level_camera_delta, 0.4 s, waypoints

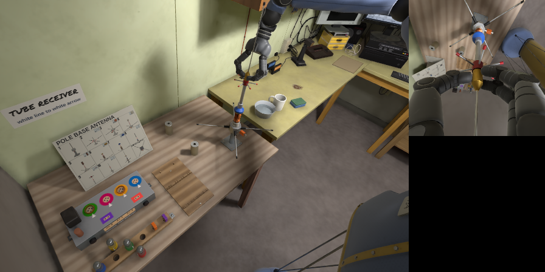R 226 559 869, -24 91 -33, 81 0 -58, 14, tips 0 -20 159, 15 17 161, -15 16 161. Base. Camera 1837, 5 74 67, 100 -6 0

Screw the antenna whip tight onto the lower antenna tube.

R499501501500511501486t500517489i500484492m500487492 B500500500
